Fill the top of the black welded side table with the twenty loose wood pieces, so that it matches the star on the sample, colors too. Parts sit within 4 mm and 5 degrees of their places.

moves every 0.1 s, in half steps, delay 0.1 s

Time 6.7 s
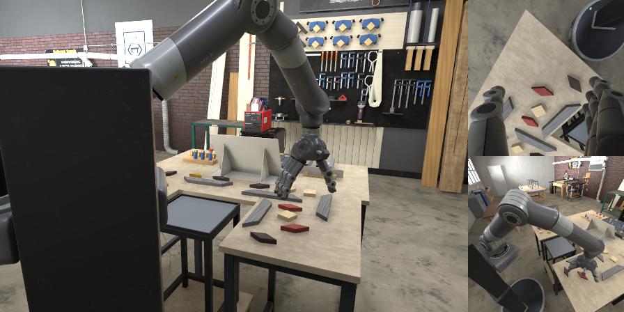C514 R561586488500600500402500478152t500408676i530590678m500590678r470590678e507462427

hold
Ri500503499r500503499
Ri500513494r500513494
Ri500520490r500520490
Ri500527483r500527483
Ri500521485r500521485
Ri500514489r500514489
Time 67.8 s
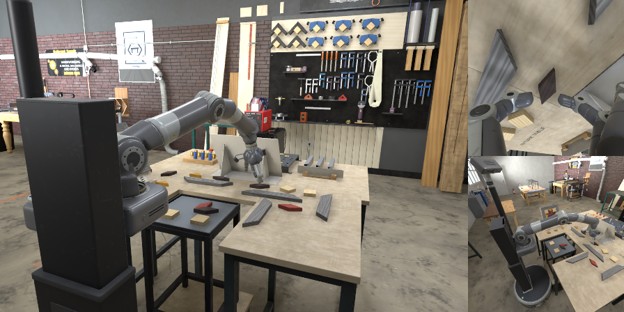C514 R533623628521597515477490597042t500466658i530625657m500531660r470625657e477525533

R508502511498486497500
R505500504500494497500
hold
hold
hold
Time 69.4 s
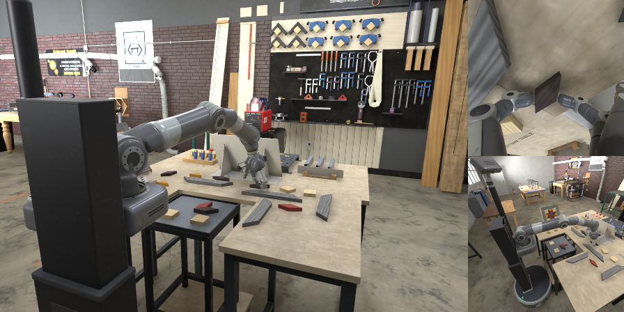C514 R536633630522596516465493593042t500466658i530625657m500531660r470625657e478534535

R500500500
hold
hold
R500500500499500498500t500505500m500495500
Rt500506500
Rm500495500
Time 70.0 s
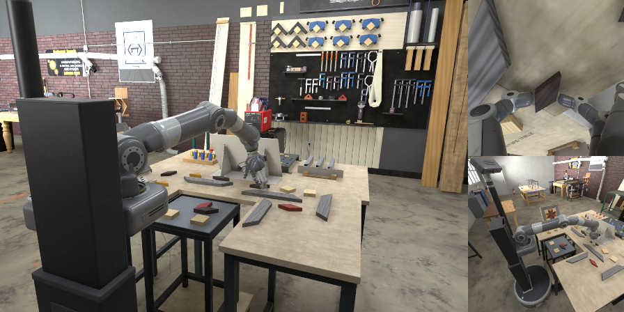C514 R536633629522596515465493593040t500467658i530625657m500530660r470625657e478534536

Rt500499500m500499499
R499498498t500500499i500497503m500496498r500497502
R500496500i500493506r500495504
R500496500t500502499i500493506r500493506
R500496500i500495504r500493505
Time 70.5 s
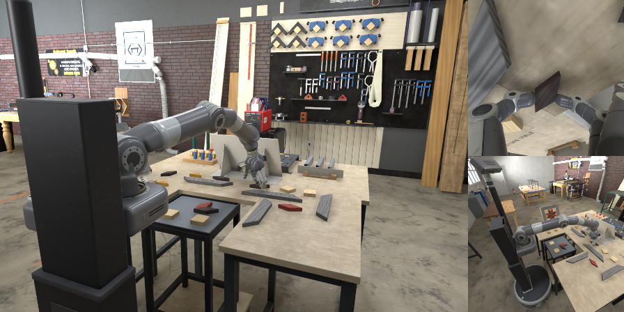C514 R536632630523596515465494593033t500469657i530622659m500526659r470621659e478533536

R500490500i500495504m500498500r500492506
R500484500t500502500i500495504r500494504
R499476498r500496503
R500468500m500497499
R502460499
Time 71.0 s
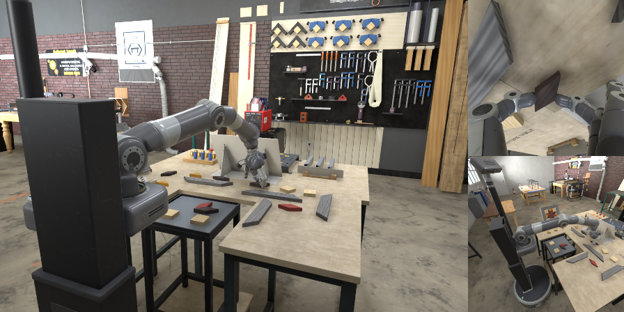C514 R535629629523596515465494593033t500470658i530614666m500526660r470612667e478531535

R500460500
R500466500t500502499
R500476500e505492494
hold
hold
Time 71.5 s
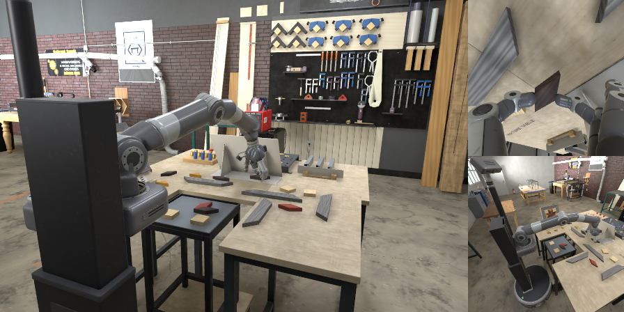C514 R535619629523596515464494593033t500470658i530613666m500526660r470611668e477526534

R500500500
hold
R496498498498502501500
R486500488500508503500i500501499
R471500475500518503500r500501499
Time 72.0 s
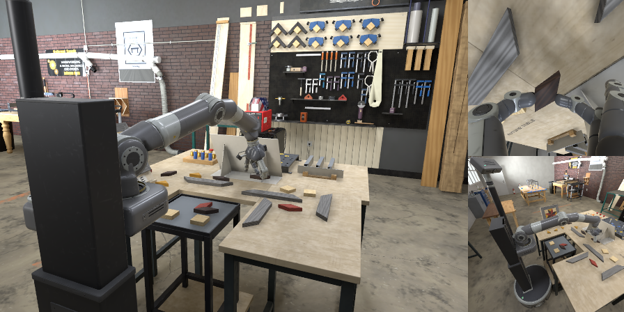C514 R535619629522596514465494594033t500470658i530613666m500526660r470611668e478527534

R449498456499528506500r500502499
R431498442498538507500i500499500
R425498434498544507500r500502499
R420500435498544507500t500502500i500501500r500501499
R420500435496544505500i500502499r500501499
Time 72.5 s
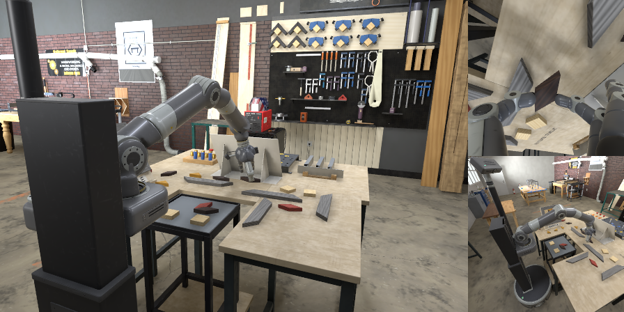C514 R520619616521597508495493600033t500470658i530613666m500526660r470613666e473508529

R420500435495544504500
R420500435495544504500i500503497r500501499
R422500434495546504500r500501499
R423500435495546504500
R421500437494544502500
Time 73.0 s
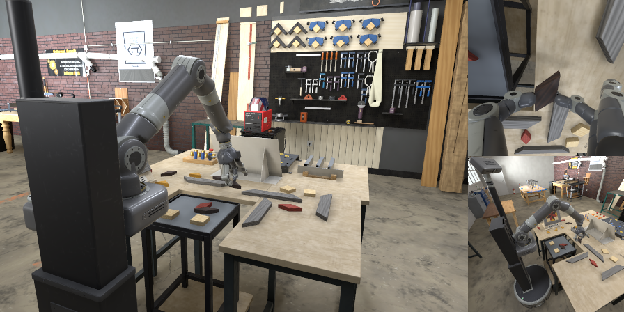C514 R498619598519598497538495593032t500470658i530612667m500526660r470614665e460492524

R420500435494544499500e459466489
R419500436494544499500
R421500437493544498500
R421500437495544496500
R424502440495542496500
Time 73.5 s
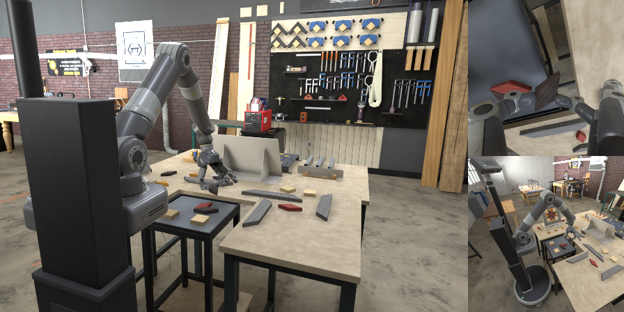C514 R477619579516598486573497568032t500470658i530613667m500526660r470615665e448482521

R431508442495540496500
R446518456495532496500
R463528471496520498500
R481528485497510500500
R494522495
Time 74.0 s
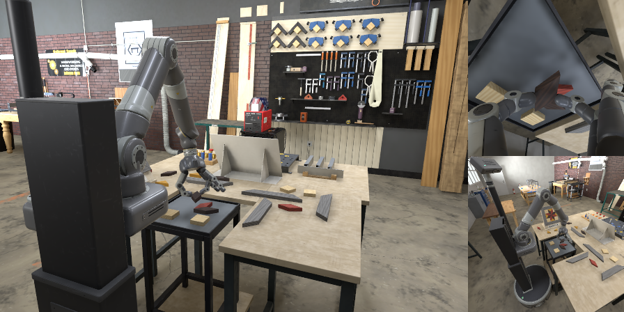C514 R460623565514597478591495541032t500470658i530613667m500526660r470615665e438479520

R500512500
hold
hold
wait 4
R499502498
R499504498
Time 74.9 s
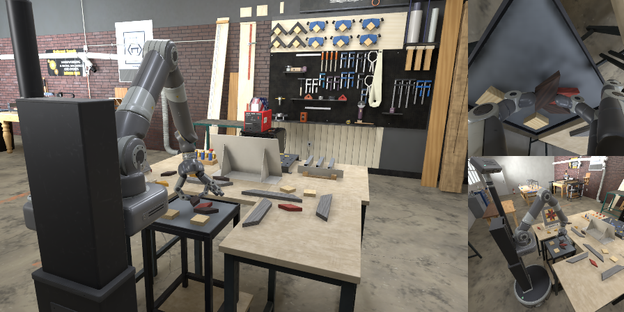C514 R459626564514596477592496539032t500470658i530613667m500526660r470615665e438480522

R499508498
R499510498
R502512499
R502512499
R500512500
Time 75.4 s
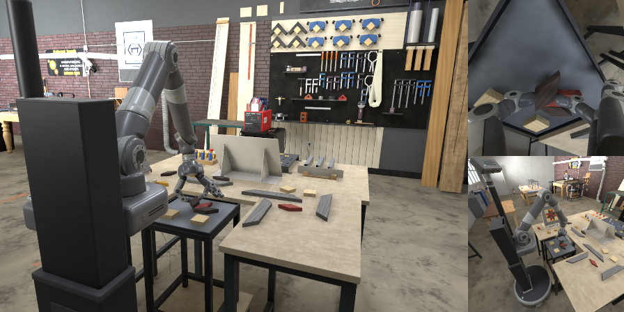C514 R459629564514596477592496539032t500470658i530613667m500526660r470615665e438482523

R498510501
hold
hold
hold
Rt500501500i500503498m500499500
Rt500501500i500501500m500499500
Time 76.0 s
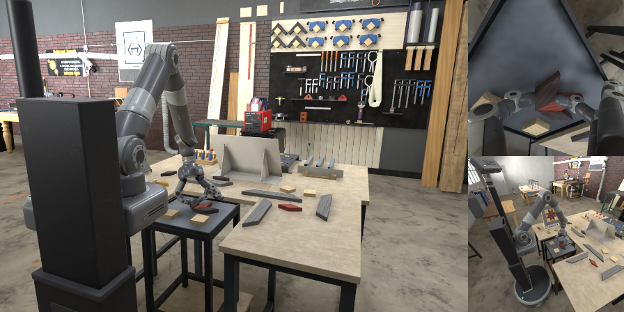C514 R459631564514596477592496539032t500470658i530613667m500526660r470615665e439483525

Rt500498500m500502500
Rt500497500m500503500
Rt500496500m500505500r500501499
Rt500498500i500506495r500505496
Ri500509493m500502500r500507494
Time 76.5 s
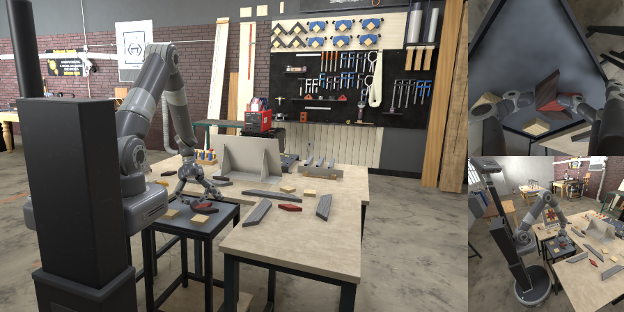C514 R459631564514596477592496539039t500468658i530614666m500529660r470615664e439483525

Ri500509493r500507495
Ri500506495r500505496
Rr500503498
hold
Ri500501499
hold
R499492498t500499500m500501500
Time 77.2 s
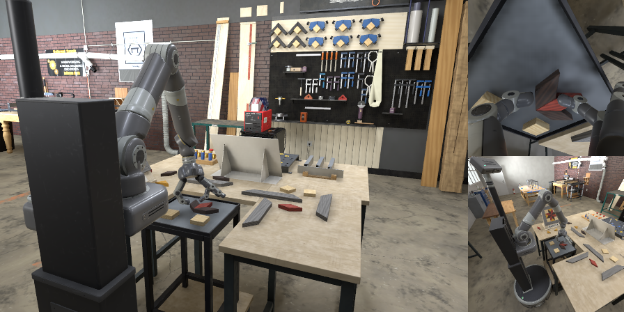C514 R459631564514596477592496539040t500467658i530624658m500530660r470625657e439483525

R496474498500502500500
R475464494502508499500i500502498
R442466486503518498500
R417478480505526496500
R406490479506528495500e460480480
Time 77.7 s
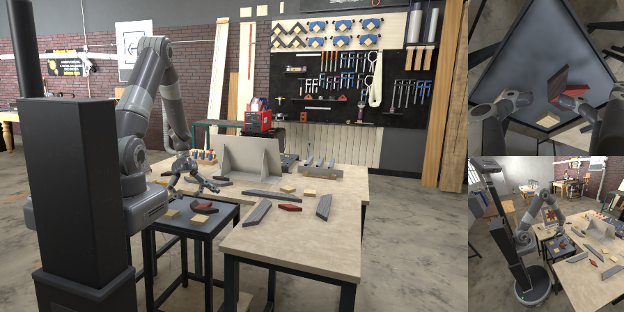C514 R450623562513597478595494530042t500466658i530623659m500531660r470625657e435478520

R402498477506528495500
R403500478508530497500
R402500477506530498500
R402500477506530498500
R404502480506530498500
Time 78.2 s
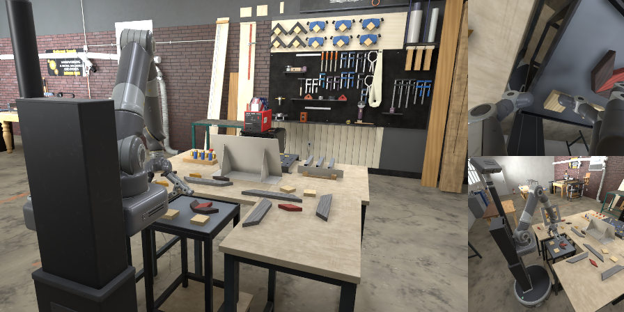C514 R422623556512597481599488501042t500466658i530623659m500531660r470625657e422473515

R402502484506532498500
R402500487506534498500
R401500492506534498500
R402500500506534498500
R402502504508536497500
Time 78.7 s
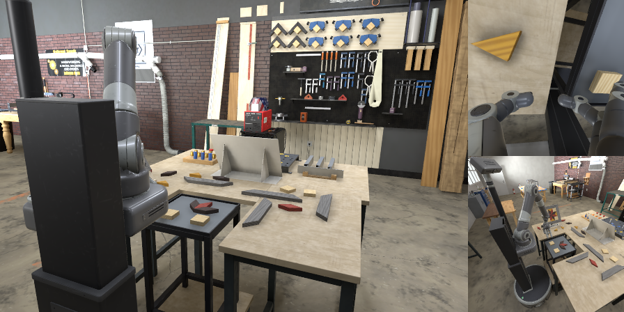C514 R394623552509598484594486468042t500466658i530623659m500531660r470625657e408472513

R402502510509538498500
R401502512507540500500
R403500521507540500500e456518506
R404500526507540500500
R405502530507542500500
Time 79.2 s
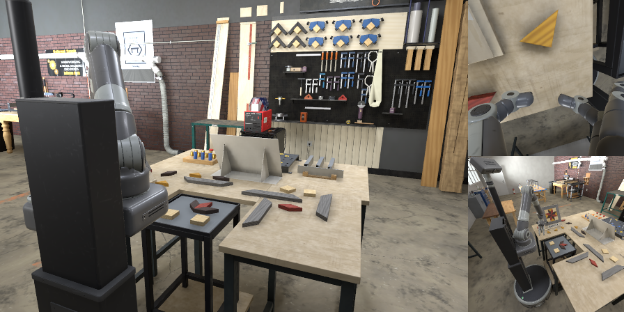C514 R367624556506599488574487434042t500466658i530623659m500531660r470625657e393476512

R408502535507542500500e434528495
R414500538507540500500e419532483
R416500539506540501500e416536479
R427500536506534501500e426536479
R442500529506528501500e441532482
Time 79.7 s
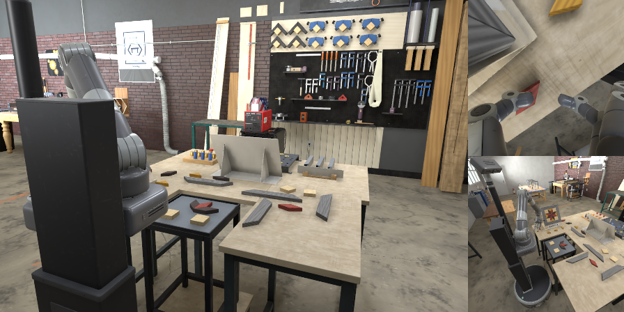C514 R342624566503600491542490410042t500466658i530623659m500531660r470625657e373485510

R459500522504520502500e459524486
R473500513503512500500e473516491
R486500508503508500500e484510495
R495500504
R500500500
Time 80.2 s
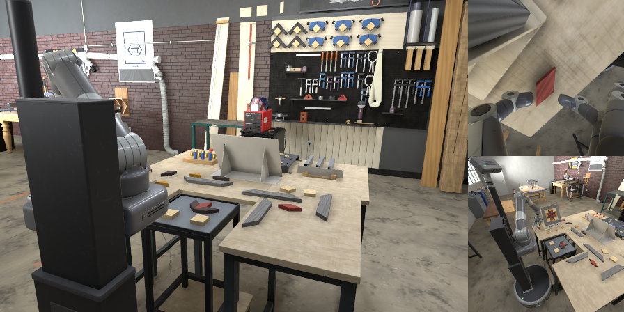C514 R333624571502600493528493404042t500466658i530623659m500531660r470625657e362491507

hold
hold
hold
R500510500
R500522500500498500500e486516501
R500530500e476522498
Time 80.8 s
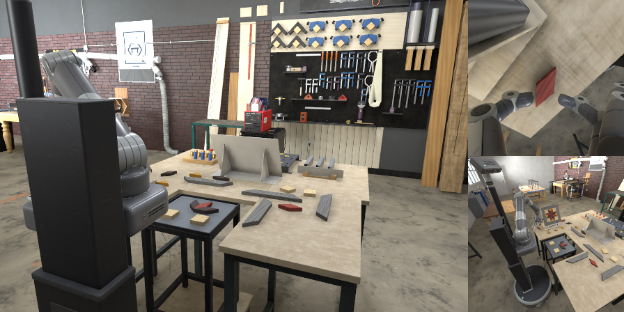C514 R333626571502600493528493404042t500466658i530623659m500531660r470625657e362492507

R500530500e475524497
R502524499e479520496
R502518499e485514497
Re492506499
R500502500
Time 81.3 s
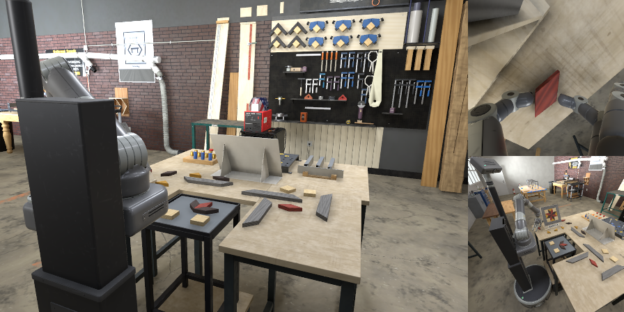C514 R333633571502600493529493404042t500466658i530623659m500531660r470625657e356497506

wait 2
Rt500505500i500502498m500496500
Rt500506500m500495500e492504493
Rm500495500
Rt500504500m500495500
Rt500500499i500502498m500497499
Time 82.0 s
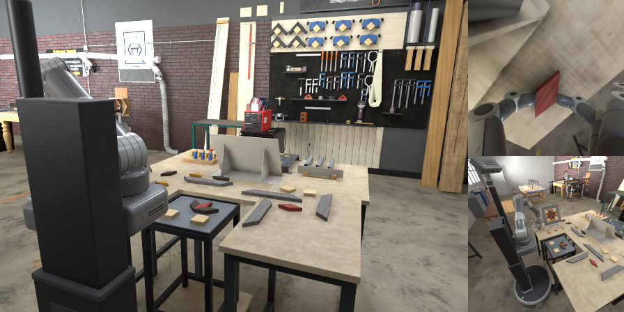C514 R333632571502600493529493404034t500470658i530622660m500528660r470625657e355498505

R500498500i500499501m500497498r500497503e491504492
R500496500i500498502r500495504e487506487
R500496500t500502499i500497502m500497499r500494505e492504489
R503492500i500497502r500495504e493500490
R502486499i500498502r500494504e493496488
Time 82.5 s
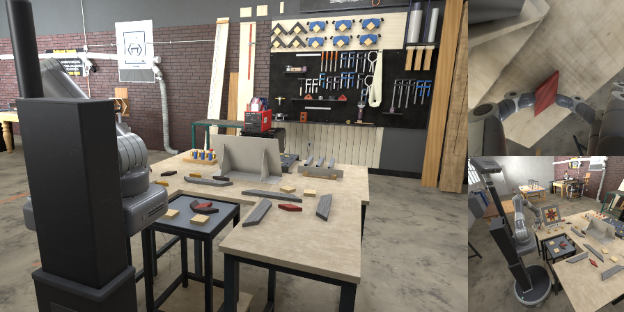C514 R333632571502600493529493404033t500470658i530618663m500526660r470619662e353499503

R500476500i500495504r500495504e500490487
R500466500m500497499r500495503
R500460500i500498501r500496503
R500460500
R500468500i500499500
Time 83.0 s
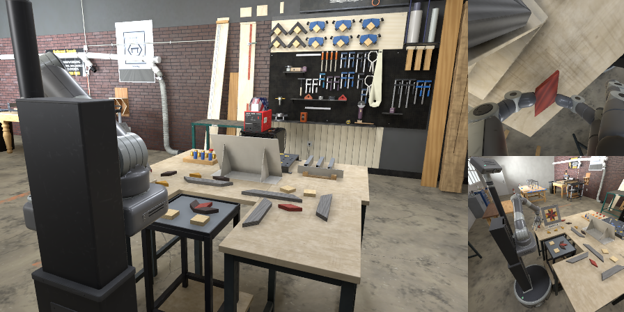C514 R333623571502600494529493404033t500470658i530613666m500526660r470612667e354495500

R500476500i500497502
R500488500
hold
hold
R519500495500490500500
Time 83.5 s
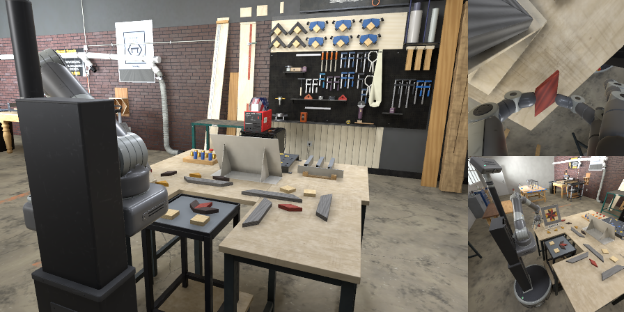C514 R333619571502600493529493404033t500470658i530611668m500526660r470611668e355493499

R539500488501478502500
R564498481500464503500i500501499r500501499
R585498476500452503500i500502499m500498499r500502499
R595500473501448504500i500502498r500502498
R597500472501446502500i500502499r500502498
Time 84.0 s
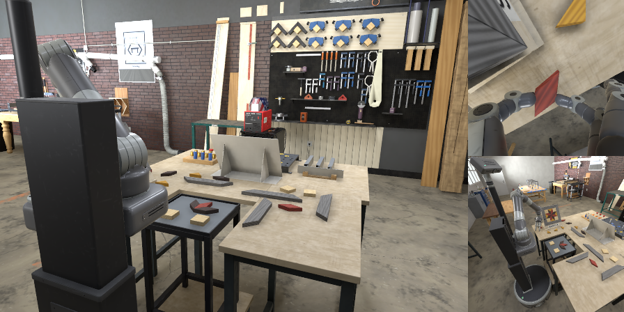C514 R349619567502600495558495418033t500470658i530612667m500526660r470613667e363485499

R598498473501444502500i500502499
R596498474501444502500i500502499m500498500
R597500476500444500500r500502499
R599500478500442500500i500501499
R598500483500442500500m500498499
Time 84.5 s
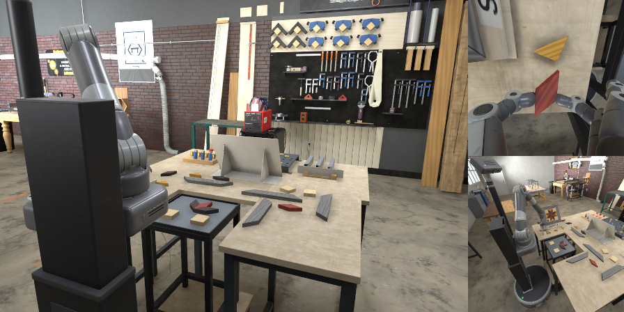C514 R376619559502600497592497461032t500471658i530614665m500526660r470615665e381474500

R599500485500442500500
R599500488500440500500
R600498492500440500500
R598498496500442500500
R597500499500442500500
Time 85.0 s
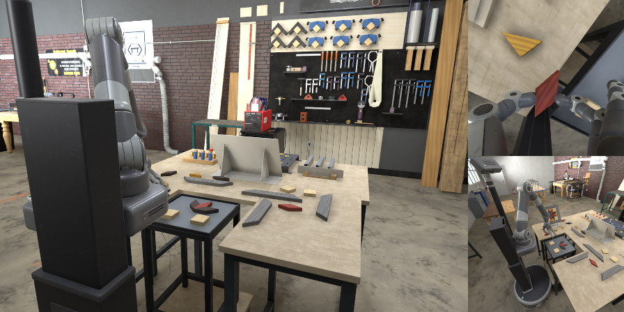C514 R404619556502600499598498519032t500471658i530615665m500526660r470615665e400468502

R596500504500442500500
R596500507500440497500
R596500510500440497500
R593500510502442499500
R590504509502444499500
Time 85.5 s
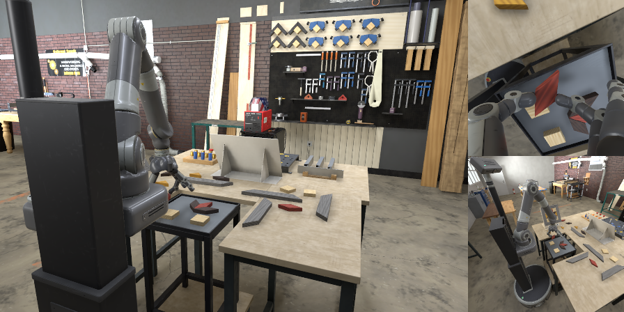C514 R431619558502600501571497570032t500471658i530615665m500526660r470615665e417467505

R583508510500448497500
R564518509500460497500
R545526506500472497500
R522526503500486500500
R507520502
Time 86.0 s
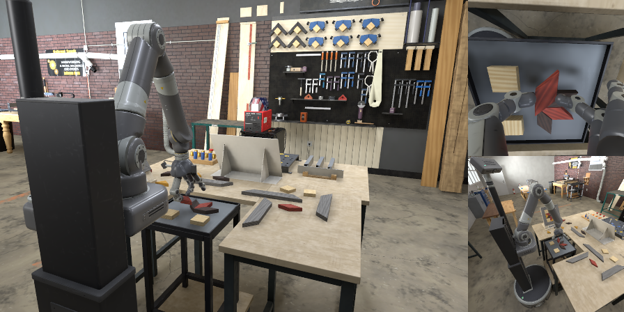C514 R449624560503600503539497592032t500471658i530615664m500526660r470615665e430470509

R500510500
R499502498
hold
hold
hold
hold
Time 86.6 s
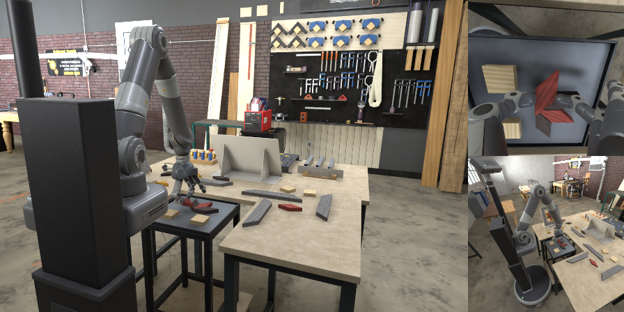C514 R449626560502600503539497592032t500471658i530615664m500526660r470615665e432471512

R500500500500498500500
hold
hold
hold
R500504497499500498500
R500508497
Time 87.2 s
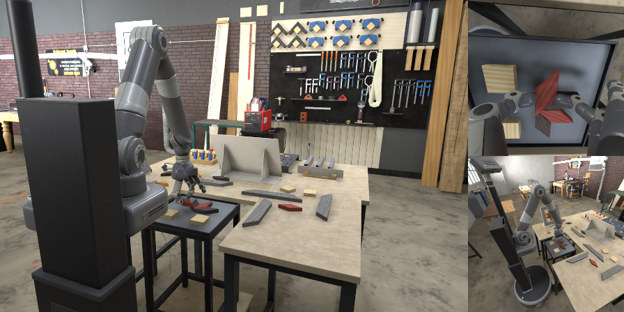C514 R449626560502600503538497592032t500471658i530615664m500526660r470615665e432471512

R500510500
R500510500
R500510500
R500510500
R500512500
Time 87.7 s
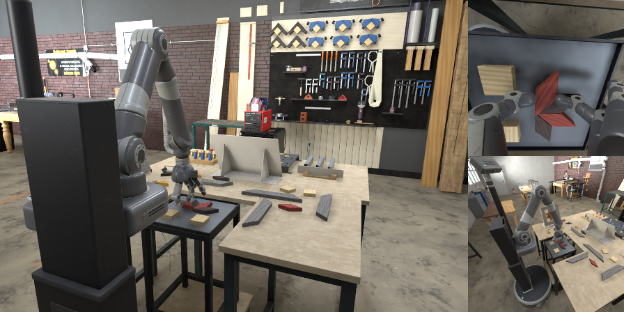C514 R449629560503600502538497592032t500471658i530615664m500526660r470615665e432473514

R500512500
R500508500
R502504499
hold
hold
